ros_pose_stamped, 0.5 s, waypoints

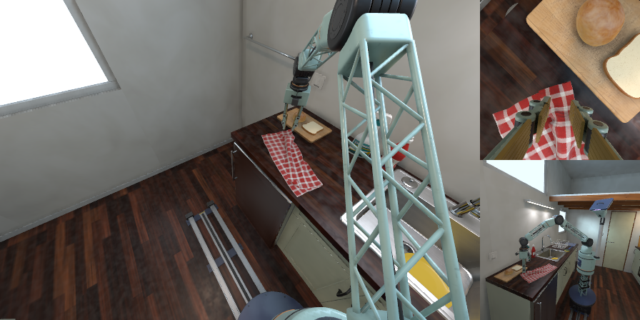R 972 234 246, 0 0 -100, 0 -100 0, 38. Base. Head 19 48. Camera 54 236 907, 63 21 -75, 32 -95 0
pose: {position: {x: 0.9723, y: 0.2338, z: 0.2455}, orientation: {x: 1.000, y: 0.000, z: 0.001, w: 0.002}}
gripper: {position: 0.0384}
base: {forward: 0.0000, left: 0.0000, turn_left: 0.000}
head: {pan: 0.329, tilt: 0.844}

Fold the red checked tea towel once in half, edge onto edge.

pose: {position: {x: 0.9723, y: 0.2402, z: 0.2495}, orientation: {x: 0.994, y: -0.113, z: 0.001, w: 0.002}}
base: {forward: -0.0001, left: -0.0001, turn_left: 0.000}
